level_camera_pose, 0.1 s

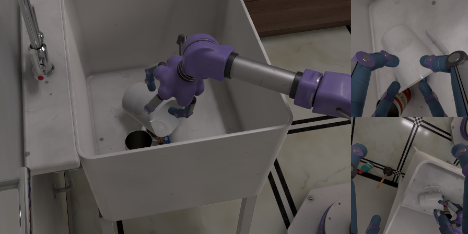R 102 840 1244, 0 100 0, -19 0 -98, 195, tips 0 -110 179, 109 0 179, 0 109 179, -109 0 179. L -29 1091 921, -35 89 28, 66 2 75, 62, tips 0 40 179, 40 0 179, 0 -41 179, -41 0 179. Camera 1233, 0 79 62, 100 -1 0
R526710561500600500481500402195t500500500i500500500m500500500r500500500 L493773480465589528566502575062t500500500i500500500m500500500r500500500

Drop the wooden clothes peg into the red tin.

L492773481465589528566502575062
